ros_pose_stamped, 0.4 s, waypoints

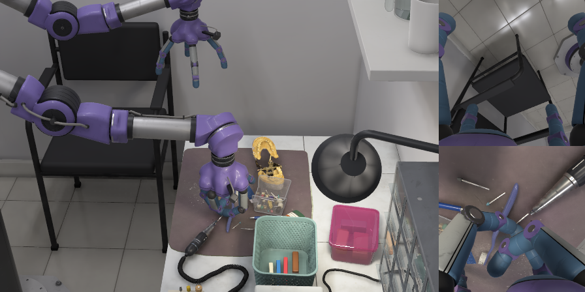R 741 -371 14, 1 1 -100, -75 66 0, 0, tips 0 -4 164, -26 0 113, 0 9 165, -146 0 157. L 736 258 130, 0 0 -100, 0 -100 0, 195, tips 0 110 179, 110 0 179, 0 -110 179, -110 0 179. Camera 533 -1718 1186, 12 81 -57, 99 -16 -2
right_pose: {position: {x: 0.7408, y: -0.3713, z: 0.0138}, orientation: {x: -0.413, y: 0.911, z: 0.002, w: 0.005}}
right_gripper: {position: 0.0000}
right_thumb: {thumb_x: 0.0000, thumb_y: -0.0035, thumb_z: 0.1639}
right_index: {index_x: -0.0257, index_y: -0.0001, index_z: 0.1128}
right_middle: {middle_x: 0.0004, middle_y: 0.0088, middle_z: 0.1645}
right_ring: {ring_x: -0.1462, ring_y: 0.0000, ring_z: 0.1571}
left_pose: {position: {x: 0.7362, y: 0.2582, z: 0.1302}, orientation: {x: -1.000, y: 0.000, z: 0.000, w: 0.000}}
left_gripper: {position: 0.1954}
left_thumb: {thumb_x: 0.0000, thumb_y: 0.1098, thumb_z: 0.1788}
left_index: {index_x: 0.1099, index_y: 0.0000, index_z: 0.1788}
left_middle: {middle_x: 0.0000, middle_y: -0.1099, middle_z: 0.1788}
left_ring: {ring_x: -0.1099, ring_y: 0.0000, ring_z: 0.1788}

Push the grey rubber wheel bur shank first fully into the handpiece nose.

right_pose: {position: {x: 0.7391, y: -0.3714, z: 0.0148}, orientation: {x: -0.413, y: 0.911, z: 0.002, w: 0.005}}
right_thumb: {thumb_x: 0.0000, thumb_y: 0.0005, thumb_z: 0.1610}
right_index: {index_x: -0.0256, index_y: -0.0001, index_z: 0.1129}
right_middle: {middle_x: 0.0003, middle_y: 0.0066, middle_z: 0.1633}
right_ring: {ring_x: -0.1459, ring_y: 0.0000, ring_z: 0.1566}
left_pose: {position: {x: 0.7363, y: 0.2582, z: 0.1302}, orientation: {x: -1.000, y: 0.000, z: 0.000, w: 0.000}}
